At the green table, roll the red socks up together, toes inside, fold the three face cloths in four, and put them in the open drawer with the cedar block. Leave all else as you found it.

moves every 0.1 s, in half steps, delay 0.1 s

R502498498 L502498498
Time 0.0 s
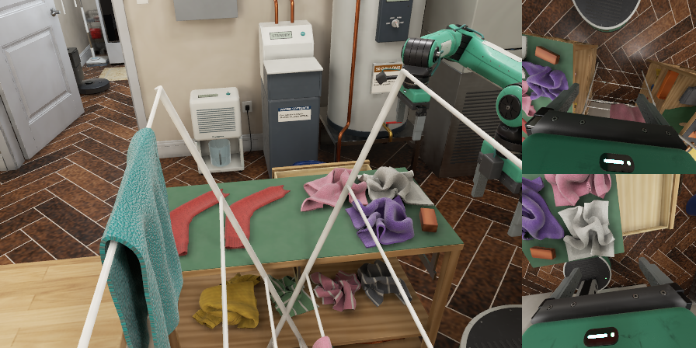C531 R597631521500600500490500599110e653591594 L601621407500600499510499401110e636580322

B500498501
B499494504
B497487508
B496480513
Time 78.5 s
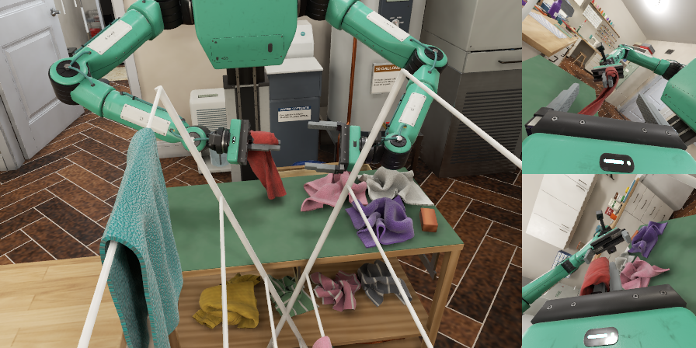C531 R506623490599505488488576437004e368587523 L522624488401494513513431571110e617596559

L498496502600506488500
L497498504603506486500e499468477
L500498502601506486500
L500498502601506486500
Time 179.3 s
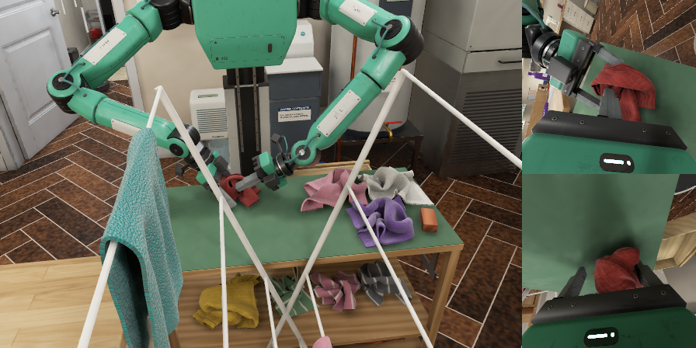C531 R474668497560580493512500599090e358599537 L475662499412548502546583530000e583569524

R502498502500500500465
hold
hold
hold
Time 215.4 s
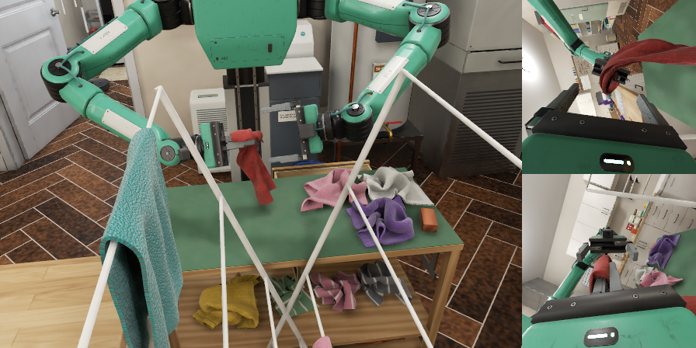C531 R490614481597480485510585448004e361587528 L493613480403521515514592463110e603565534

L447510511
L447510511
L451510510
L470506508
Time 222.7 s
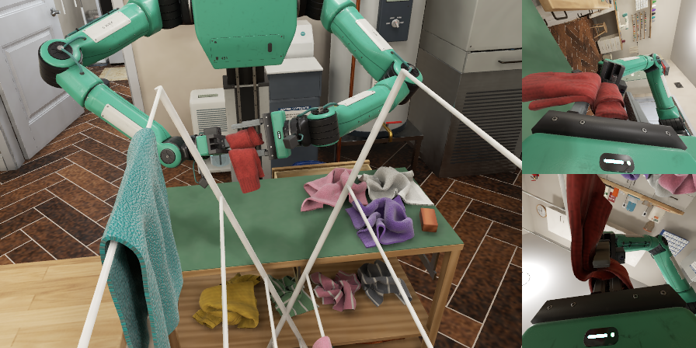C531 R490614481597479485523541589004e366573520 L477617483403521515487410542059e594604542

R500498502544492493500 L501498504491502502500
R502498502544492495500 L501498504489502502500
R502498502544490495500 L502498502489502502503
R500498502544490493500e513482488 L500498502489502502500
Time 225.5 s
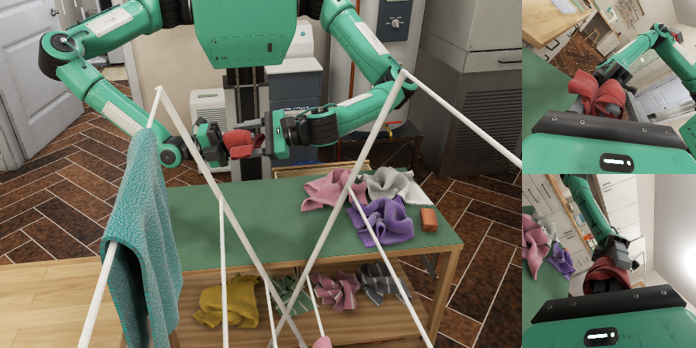C531 R490614481597479485477404486004e368568518 L476617483403521516499437577062e591608544

hold
hold
R500498502515496497500 L502498502498500502497
R500498502531494496500 L502498502498500502493
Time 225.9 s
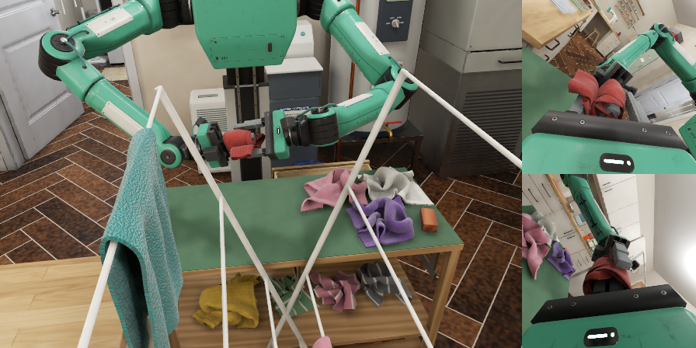C531 R490614481597479485476405482004e369568518 L476617483403520516499437578062e591608544

R502498502536492495500 L502498502500500500500
R502498502534494495500
R500498502521496498500
hold
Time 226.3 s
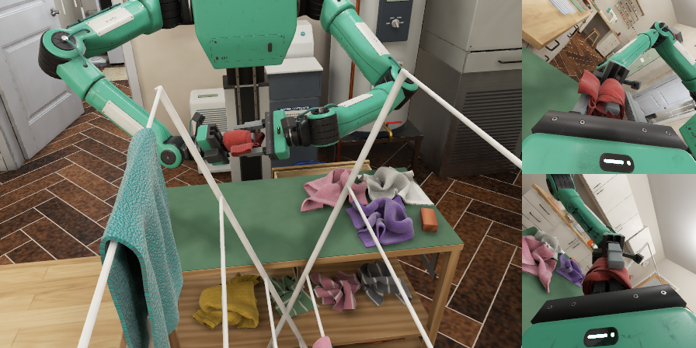C531 R490614481597479485475412460004e369567517 L477617483403520516499437578055e592608544

hold
R502500502
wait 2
R500498502502500500510
R500498502502500500509
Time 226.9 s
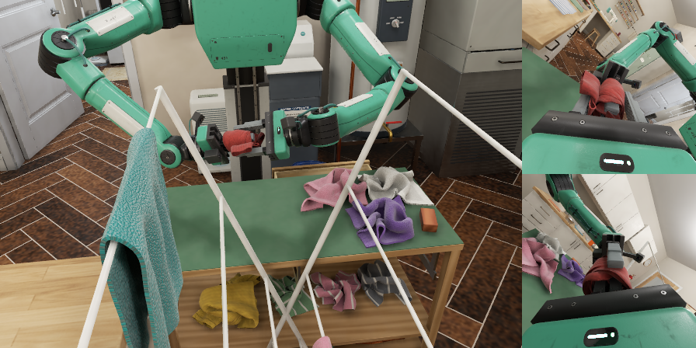C531 R490614481597479485475412460005e369567517 L477617483403520516499437578055e592608544

hold
hold
R502498502500500500497
hold
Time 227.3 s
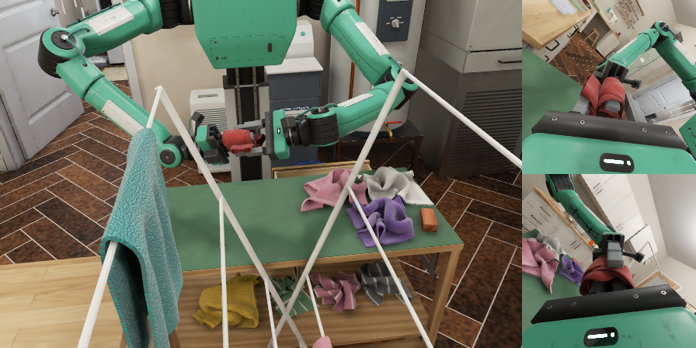C531 R490614480597480485475412459007e369566517 L477617483403520516499437578055e592608544

hold
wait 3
R502498502500500500505 L500498502500500500497
L500500500500500500509
L500500500500500500497
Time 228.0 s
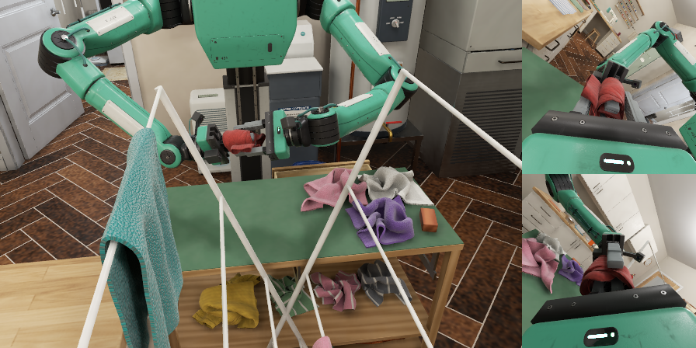C531 R490614480597480485475412459012e369567517 L477617482403520516499437578052e591608544

R500498502498500500497
hold
R501498504500500500500 L502498502500498500497
hold
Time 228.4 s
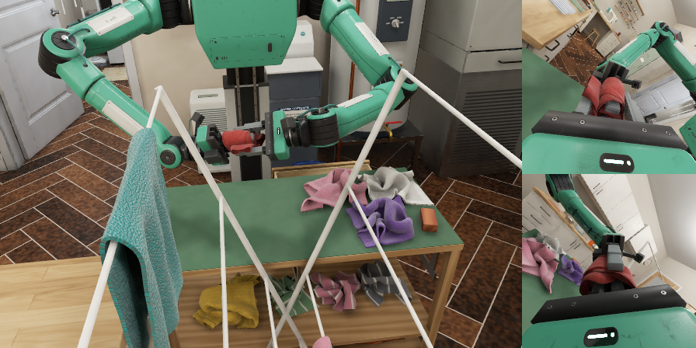C531 R490614480597479485475412460007e369567517 L476617482403520516499437578047e591608544

L502498502500500500500
hold
R500498502500500500505
hold
hold
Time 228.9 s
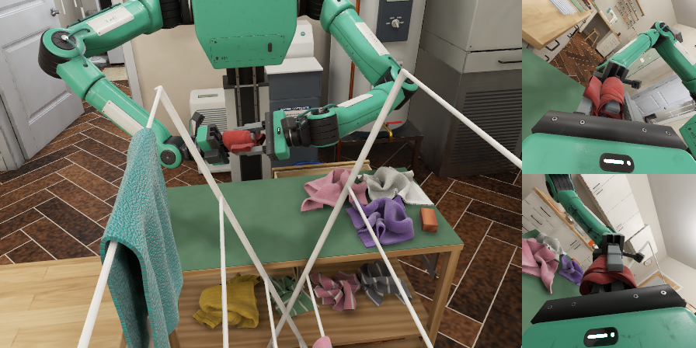C531 R490614480597479485475412459011e369567517 L477617482403520515499437578047e591608544

R502496502500500500497
hold
hold
R499498504498500500503 L508498502
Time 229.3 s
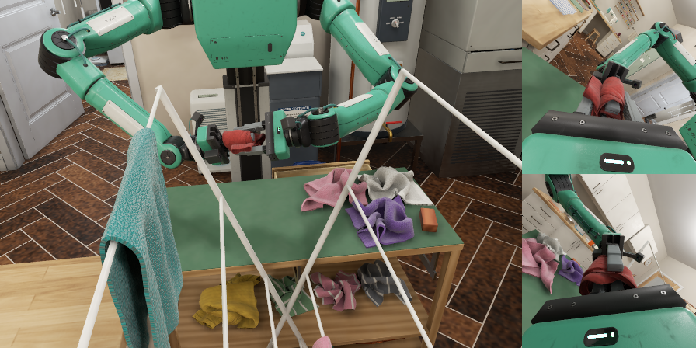C531 R490614480597479485475412459007e369567517 L477617482403520515499437578047e591608544

L514496501
L518496500
L519494498
R500498502 L519494498
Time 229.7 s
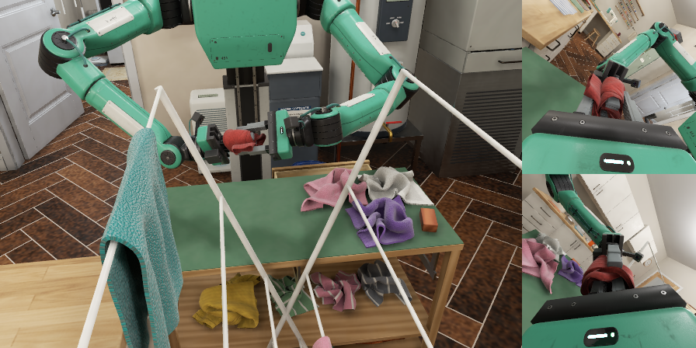C531 R490614481597479485475412460009e369567517 L479617482403520515499437578047e593608545

L518494500
L518494500500500500497
L516494499500500500496
L510496500
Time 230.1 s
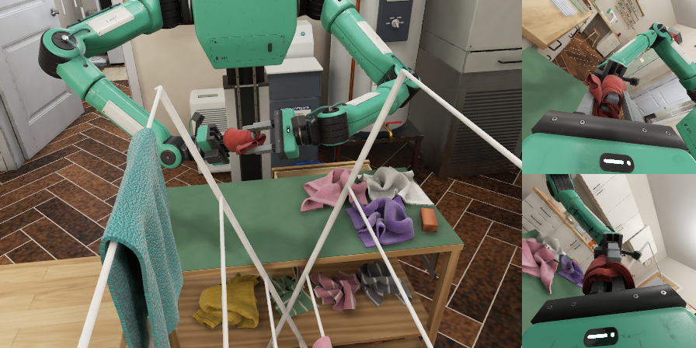C531 R490614480597479485475412460010e369567517 L483616481403520515499437578043e595607546

L504498501498500500497
hold
L502498502500500500500
hold
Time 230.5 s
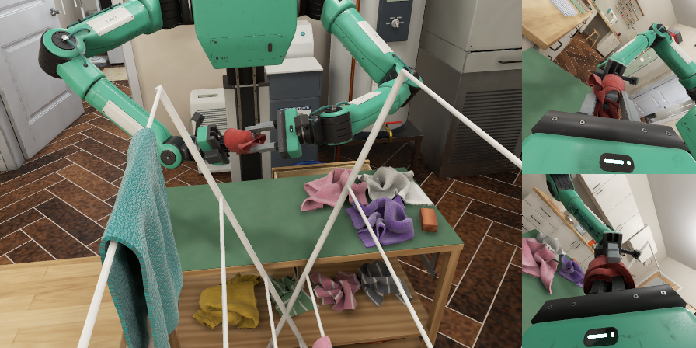C531 R490614480597479485475412460010e369567517 L484616481403520515499437578040e595607546

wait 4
L508498500
L516496499
L520494500
L518494500
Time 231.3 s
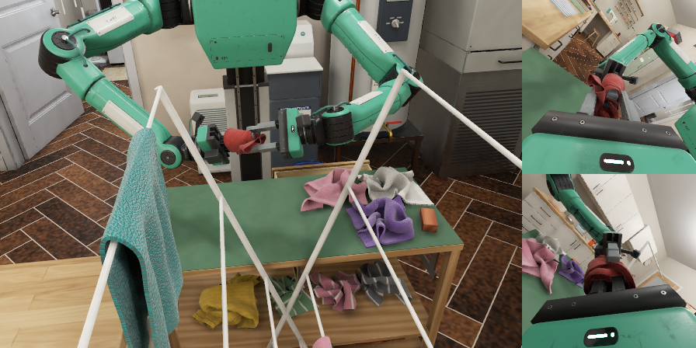C531 R490614480597479485475412460010e369567517 L486615481403520515499437578040e597607547

L510496500500500500497
L504498501500500500496
hold
L500498502500500500497
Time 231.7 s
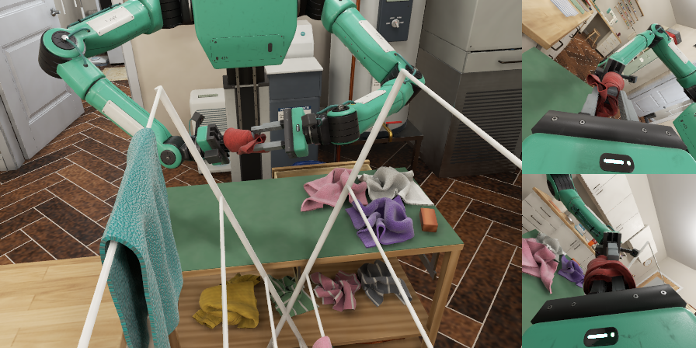C531 R490614480597479485475412460010e369567517 L488615481403520515499437578036e597606547

hold
hold
hold
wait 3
L506498501
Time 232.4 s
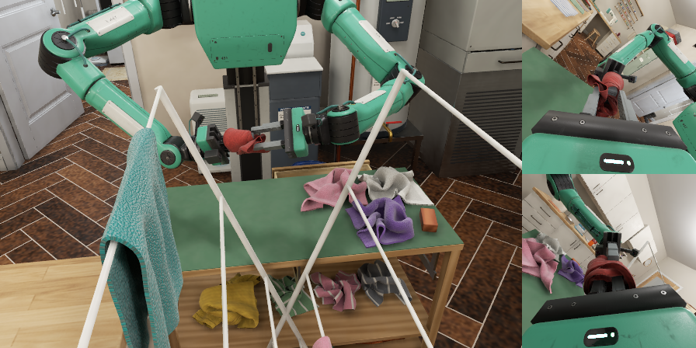C531 R490614480597479485475412460010e369567517 L488615481403520516499437578034e597606547

L512496500
L516494499500500500497
L514494501500500500496
L508496502
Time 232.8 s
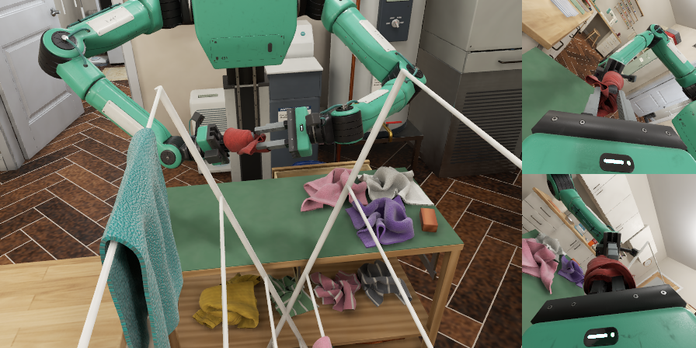C531 R490614481597479485475412460010e369567517 L491614480403520515499437578029e598606547

L504498503500500500497
hold
L500498502500500500497
hold
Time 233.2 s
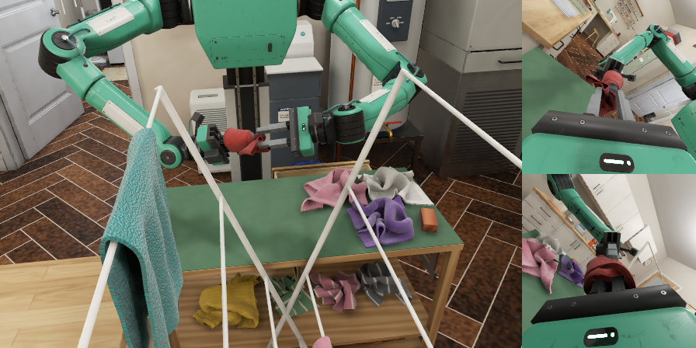C531 R490614481597479485475412460010e369567517 L491614480403520515499437577023e599606548

L500498502498500500497
hold
L499498504500500500497
hold
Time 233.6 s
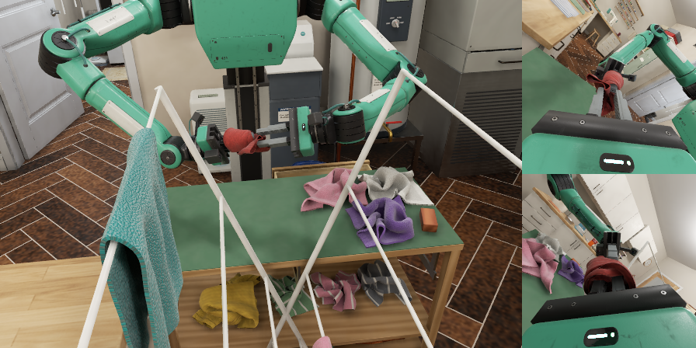C531 R490614481597479485475412460010e369567517 L491614480403521515499437578018e599606548

L500498502500500500497
hold
L500498502500500500496
hold
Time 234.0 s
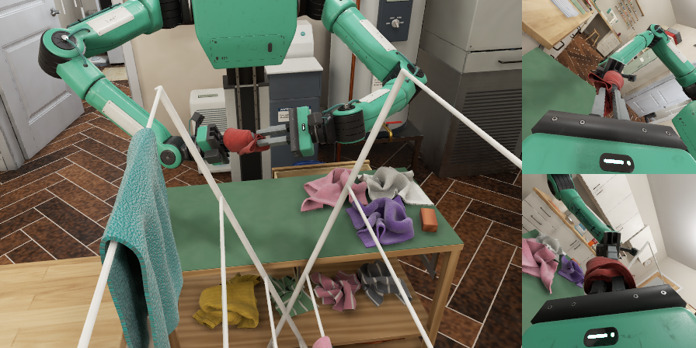C531 R490614481597479485475412460010e369567517 L491614480403521515499437578011e599606547

L499498504500500500497
hold
L502498502500500500497
hold
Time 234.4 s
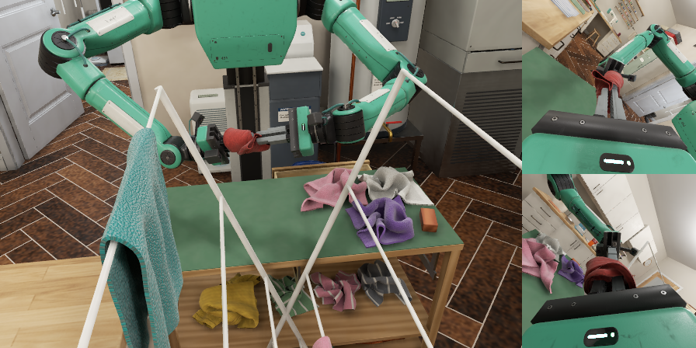C531 R490614481597479485475412460010e369567517 L491614480403521515499437578003e599606548

hold
R495500503
R491500504
R487500505 L499498504500500500506
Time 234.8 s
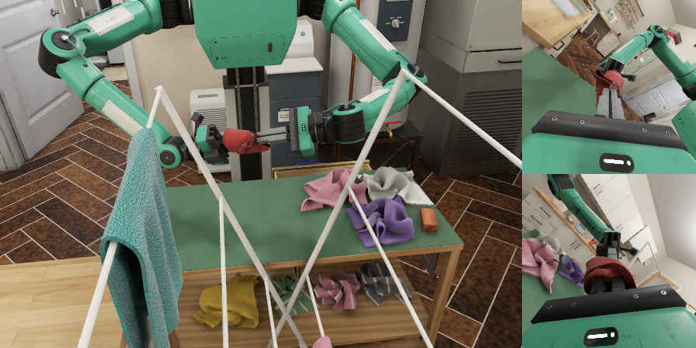C531 R489615481597479485475412460010e369567517 L491614480403521515499437578003e599606548

R487500505e486508509
R487500505e485516511
R489502506500500500497e488514510
R489502504500500500495e493510507
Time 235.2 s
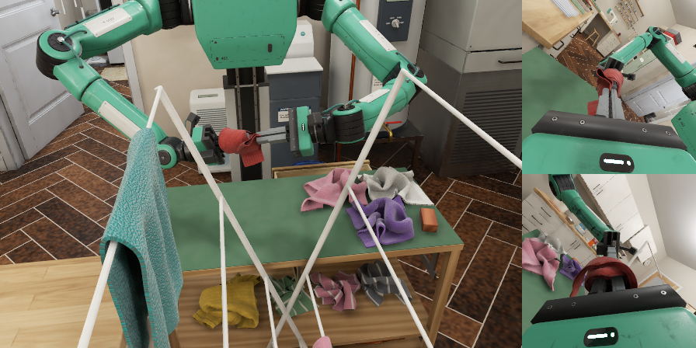C531 R486615481597479485475412460005e365569520 L491614480403521515499437578003e599606548

R489502504500500500505e495502503
hold
R495498503
hold
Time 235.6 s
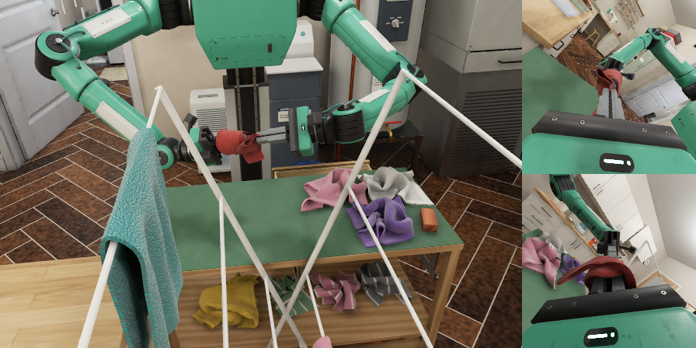C531 R485615481597479485475412460010e364569520 L491614480403521515499437578003e599606547

hold
hold
hold
hold
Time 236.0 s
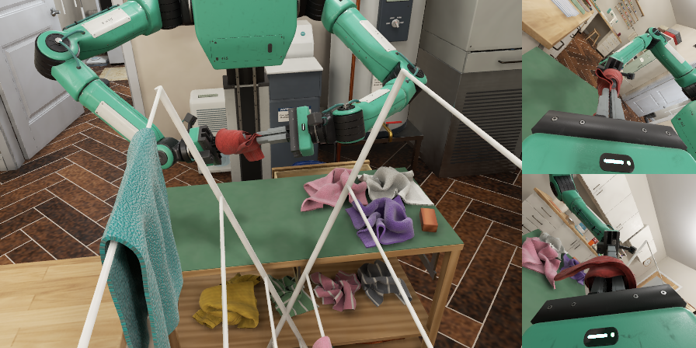C531 R484615481597479485475412460010e364569520 L491614480403521515499437578003e599606547

hold
hold
hold
hold
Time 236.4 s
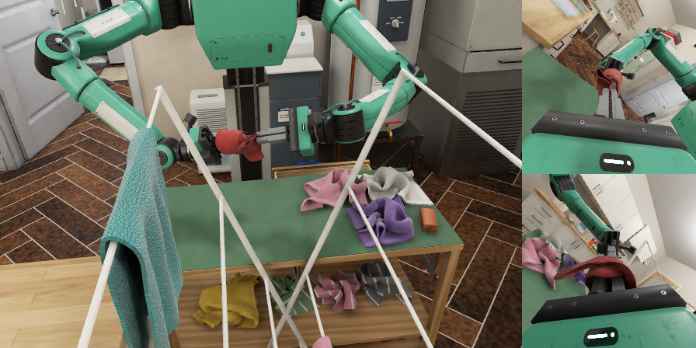C531 R484615481597479485475412460010e364569520 L491614480403521515499437578003e599606547

hold
hold
hold
hold
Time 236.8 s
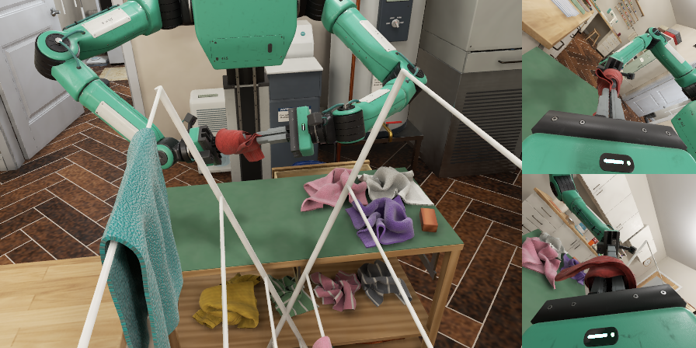C531 R485615481597479485475412460010e364569520 L491614480403521515499437578003e599606548

hold
hold
hold
hold
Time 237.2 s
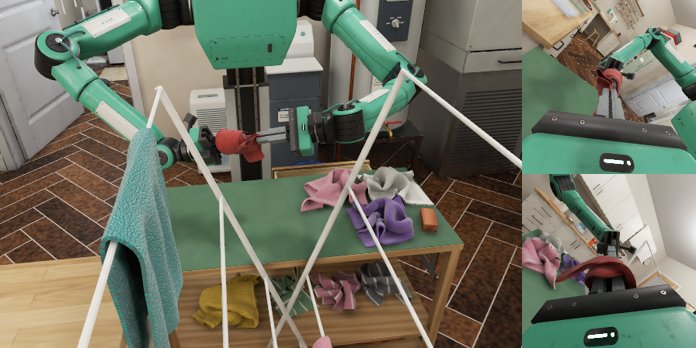C531 R485615481597479485475412460010e364569520 L491614480403521515499437578003e599606548

hold
hold
hold
hold
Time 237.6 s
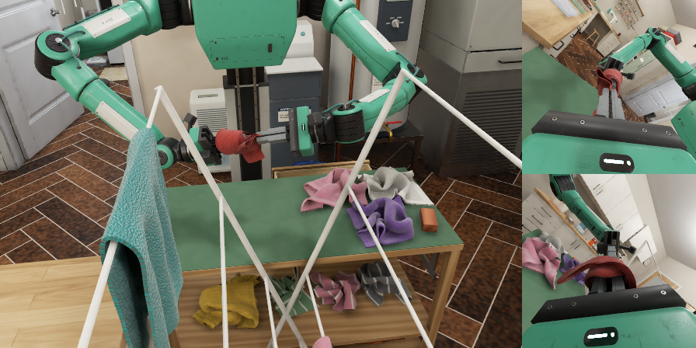C531 R485615481597479485475412460010e364569520 L491614480403521515499437578003e599606547

hold
hold
hold
hold
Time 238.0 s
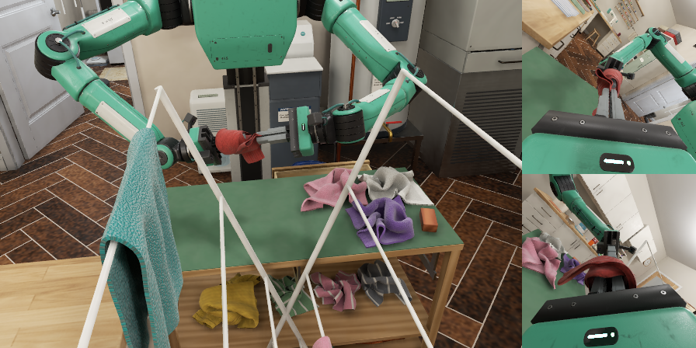C531 R485615481597479485475412460010e364569520 L491614480403521515499437578003e599606547

hold
hold
R500498502500500500495
R500498502500500500495
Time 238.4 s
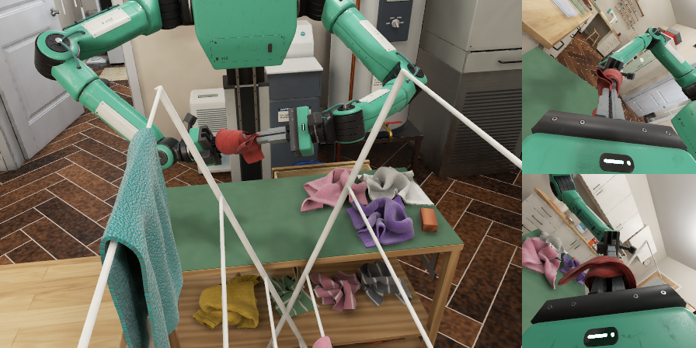C531 R484615481597479485475412460004e364569520 L491614480403521515499437578003e599606548

hold
hold
hold
R501498504500500500490
